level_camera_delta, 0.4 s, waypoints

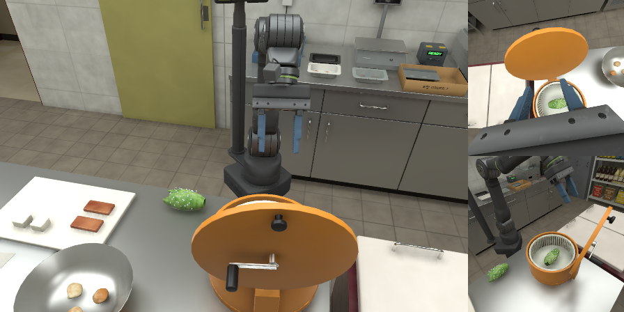R 89 416 583, -3 82 -57, -100 0 6, 56. Camera 951, 0 60 80, 100 0 0

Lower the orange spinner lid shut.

R488507360504500500500
